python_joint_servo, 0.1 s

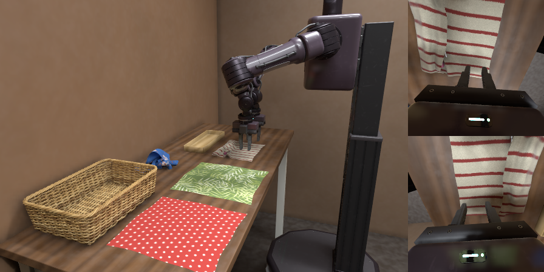R joints 80 24 -112 104 -67 -15 79, 371 -66 48, 0 0 -100, 100 0 0, 43. L joints 70 30 -101 104 -74 -22 73, 370 83 47, 0 -1 -100, -100 0 0, 27. Torso joints 779. Base. Camera 28 1334 489, 38 -88 -29, -92 -39 -3
right.servo_j([1.393, 0.414, -1.952, 1.811, -1.164, -0.265, 1.375])
right.gripper.move(0.043)
left.servo_j([1.228, 0.525, -1.755, 1.824, -1.285, -0.378, 1.270])
left.gripper.move(0.027)
torso.move(0.779)
base.move(0.000, 0.000, 0.000)

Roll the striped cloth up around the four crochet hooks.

right.servo_j([1.371, 0.418, -1.970, 1.839, -1.148, -0.301, 1.394])
right.gripper.move(0.040)
left.servo_j([1.239, 0.495, -1.811, 1.832, -1.252, -0.390, 1.307])
